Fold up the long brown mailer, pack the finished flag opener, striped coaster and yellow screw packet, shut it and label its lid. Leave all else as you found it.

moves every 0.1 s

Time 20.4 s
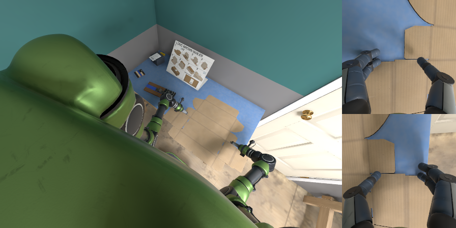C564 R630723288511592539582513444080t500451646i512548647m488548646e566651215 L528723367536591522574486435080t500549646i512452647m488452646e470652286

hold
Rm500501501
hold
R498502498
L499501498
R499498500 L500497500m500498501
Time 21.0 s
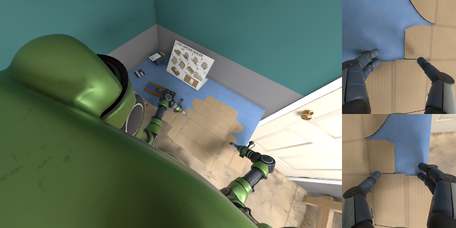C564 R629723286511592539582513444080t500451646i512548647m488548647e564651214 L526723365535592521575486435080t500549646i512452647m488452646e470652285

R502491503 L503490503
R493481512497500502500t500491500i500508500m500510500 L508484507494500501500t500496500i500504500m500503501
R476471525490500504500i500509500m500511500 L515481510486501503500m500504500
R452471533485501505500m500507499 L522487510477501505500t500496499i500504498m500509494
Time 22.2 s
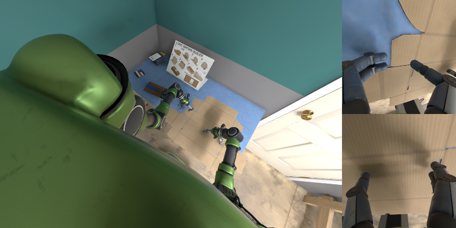C564 R584723307501600501580500440126t500425646i512574647m488574647e559651220 L538722368525595481576469442044t500531631i512470631m488470632e481645312

R494519501 Lt500499499m500501499
R499514499
Ri500499500
hold
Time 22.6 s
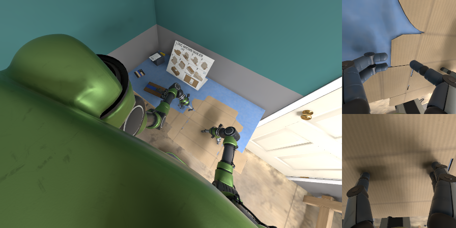C564 R583726308500600500579500439126t500425646i512576646m488575646e560651222 L538722368525595481576469442042t500530630i512471631m488471631e481645313

Ri500498501
Ri500497501m500498501
Rt500500499
Rm500497501
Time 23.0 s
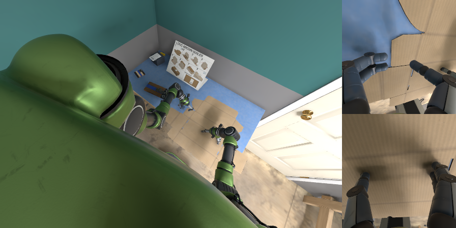C564 R583726308500600500579500439126t500425646i512576646m488576646e560651222 L538722368525595481576469442042t500530630i512471631m488471631e482645313

Ri500496501
Ri500496502
Rm500496502
Rt500501501i500495502 L501500500
Ri500495502 L501500501
hold
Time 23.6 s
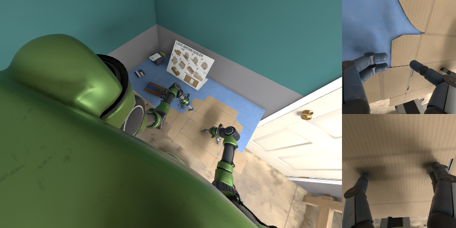C564 R583726308500600500579500439126t500424645i512575646m488575646e560651222 L538722368525595481576469442042t500530630i512471631m488471631e482645314

Ri500495502m500495502
Rt500501501
Ri500494503
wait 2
Rm500495503 L501497502
Ri500493502 L502496503
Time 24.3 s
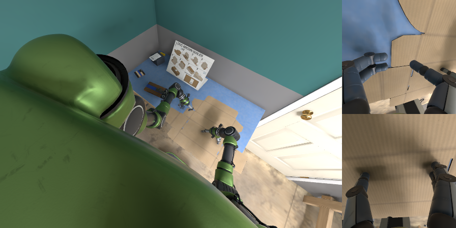C564 R583726309500600500579500439126t500424645i512575647m488575646e560651222 L538722369525595481576469442042t500530630i512471631m488471631e482645314

Rt500502501m500494502 L503498503
L503504501
L503511498
L504517497
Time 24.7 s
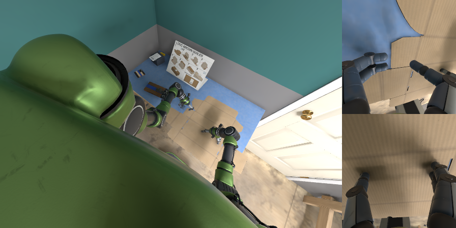C564 R583726308500600500579500439126t500424645i512574646m488575646e560651223 L539722369525595481576469442042t500530630i512471631m488471631e482644315

L504518497
L503515498
Ri500493503 L503509498
Rt500503501 L504505497
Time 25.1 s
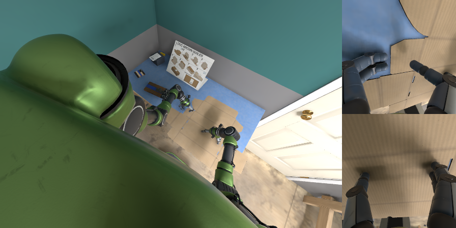C564 R583726308500600500579500439126t500424645i512574646m488575646e560651222 L540727369525595481576469442042t500530630i512471631m488471631e484643317

Rm500494503 L506502495
L508500493
Rm500493503 L507498494
L505496496
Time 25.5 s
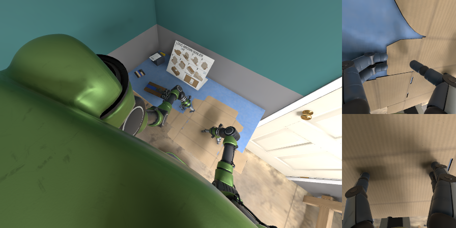C564 R583726308500600500579499439126t500425645i512575646m488575647e560651222 L542728367524595481576469442043t500530630i512470631m488470631e484643316

L503493497
Ri500492503 L502491498i500503500
Rm500492502 L502488497m500504499
L503486497i500504499
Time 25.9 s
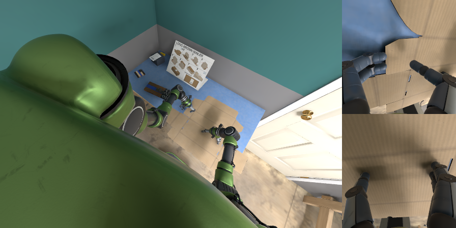C564 R583726308500600500579500439126t500425645i512575646m488575646e560651222 L542725367524595481576469442044t500530630i512469631m488469631e484644314

L504485496i500505499m500505499
Ri500491503 L505483495
Rm500492503 L507483494i500506499
L509482493m500506499
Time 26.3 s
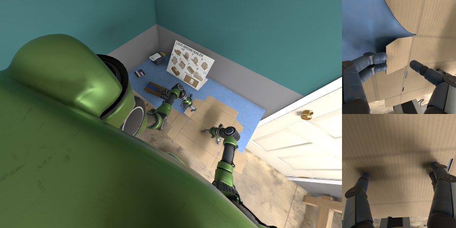C564 R584726308500600500579500439126t500425645i512575646m488574646e560651222 L543720366524595482576469442043t500530630i512470631m488470631e483645312

L511483491i500506498m500505498
L513484490m500505498
Rt500503502 L516485487
L518485486
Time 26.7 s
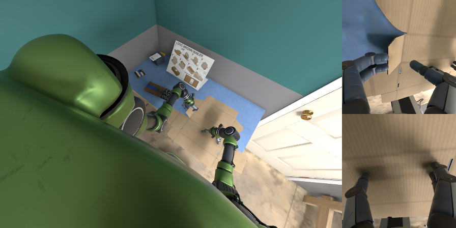C564 R584726308501600500579500439126t500424645i512575646m488574646e560651222 L546714364524595482576470442040t500530630i512473629m488473629e483646309

L520488484m500502501
Ri500491503 L521491483i500501501
Rt500504501m500492503 L523499482501501501500m500500502
L525506480502501503500i500499502m500499502
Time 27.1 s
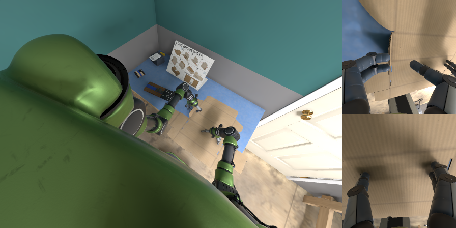C564 R583726309500600500579500439126t500424646i512574646m488574646e560651223 L553711359524595482576470442037t500530630i512475629m488475629e484647306

L528515478503500505500i500497502m500497502
Rm500492504 L530523476504500506500i500495503m500495503
Ri500491504 L530529477505500507500i500493505m500492505
L528530480505500506500i500494503m500494503
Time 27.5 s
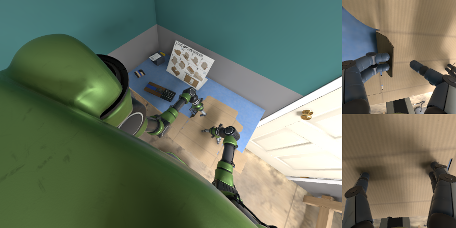C564 R583726309501600500579499439126t500424645i512574647m488574647e560651223 L561716352518597486577477441040t500530630i512473631m488473631e487647304

Rt500505502 L522527484505500506500m500498501
Ri500491503m500492503 L517525487504500505500m500500499
L511520491503500503500i500499500
hold
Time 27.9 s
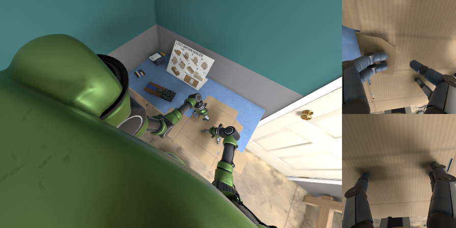C564 R583726309501600500579499439126t500425645i512574647m488574647e560651223 L567724348511599491578485440043t500530630i512469632m488471631e491646304

Rm500492502 L498498501
L491485506501500500500i500501500
L483477513501500502500i500501499
Ri500492502 L476476518502500503500i500501499
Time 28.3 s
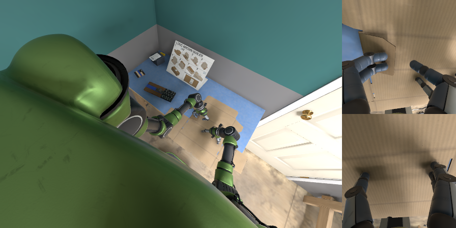C564 R583726309501600500579499439126t500424645i512574647m488574647e560651223 L565722349511599492578486440042t500530630i512470631m488471631e489647303

L472482522503500505500i500501499
L471490522503500505500
Rt500505503 L478496516
hold
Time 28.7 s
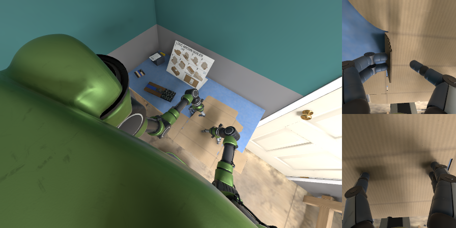C564 R583726308501600500579499439126t500424645i512574646m488574646e560651223 L557717356507600495579492439042t500530630i512471631m488471631e487647303

Rt500506503 L495500503501500501500
Ri500492503
R499510498 L500500500
hold
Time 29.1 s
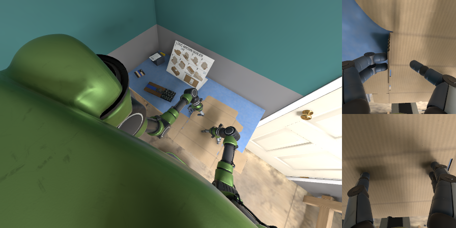C564 R583726309500600500579500439126t500425646i512574646m488574646e560651223 L555717357506600496579493439042t500530630i512471631m488471631e486648303

L500490500
Rm500492503 L498472501
Rt500505501 L494462496504508501500
L488463485511521502500
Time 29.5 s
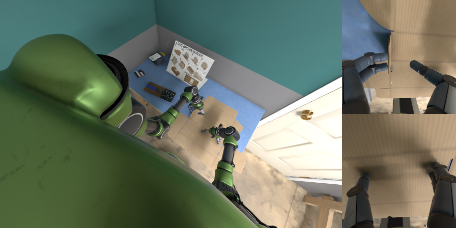C564 R583726309500600500579500439126t500425646i512574646m488574646e560651222 L555709356505600498577494436042t500530630i512471631m488471631e486648302

L478473468517533503500
L468484449520540504500
Ri500491504 L460493435520540504500
L456501427519538504500
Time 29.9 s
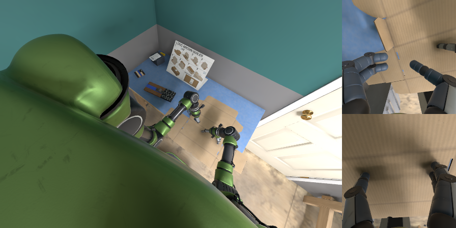C564 R583726309501600500579499439126t500425645i512574647m488574646e560651223 L545704341505598517545513412042t500530630i512471631m488471631e476652288

L454509425518535503500
L454515425517533503500
Rm500491503 L456522427517532502500
Rt500505503 L458528428517533502500
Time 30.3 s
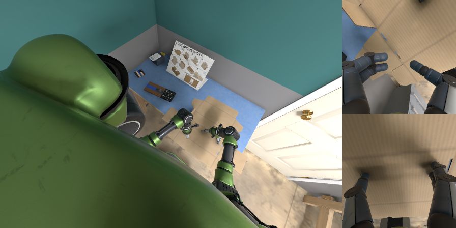C564 R583726309501600500579499439126t500425645i512574647m488574646e560651223 L531709318512593534510533406042t500530630i512471631m488471631e454651269

Ri500491503 L461536432518534502500
L465543438519535502500
L472547448521537501500
Rm500492503 L481547464523540501500
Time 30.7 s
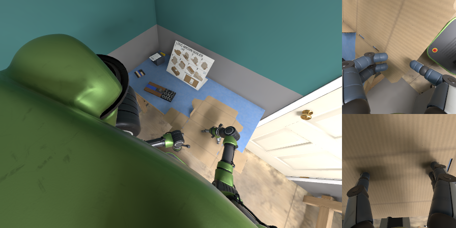C564 R584726309501600500579500439126t500425646i512574647m488574647e560651223 L520722299526585547474552419042t500530630i512471631m488471631e431644271

L492540481522537501500
L503525499515526501500
L510511510508514500500
L514501515
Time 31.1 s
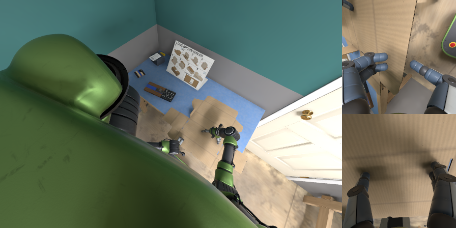C564 R584726309500600500579500439126t500425646i512574647m488574646e560651223 L521730298539577551454564439042t500530630i512471631m488471631e427643280

Ri500491503m500491504 L513496515
Rt500505501i500491502 L509490511
L505484507
L503478504501500500500
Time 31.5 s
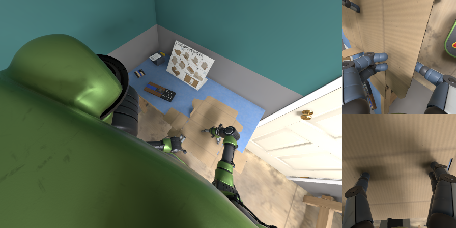C564 R583726309501600500579499439126t500425645i512573646m488574647e560651223 L523727301540576551453565439043t500531630i512471631m488471631e429644276

L504472504502500499500
Rm500491503 L506467507503500498500
Ri500493503 L510464512504500497500t500497499
L514463517505500496500t500495498
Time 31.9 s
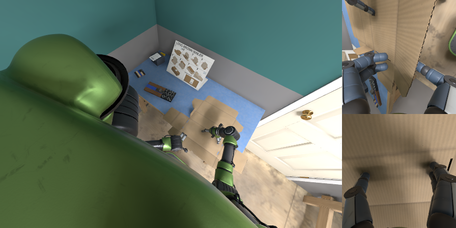C564 R584725309501600500579499439126t500425645i512572647m488575647e560651223 L525717304542574553455568442046t500534631i512471631m488471631e428643276

Ri500494503 L518465522505499496500
Ri500495502 L522469527504499497500t500493497
Ri500495502 L526475532503499498500t500493497
L529483535501500499500t500493498
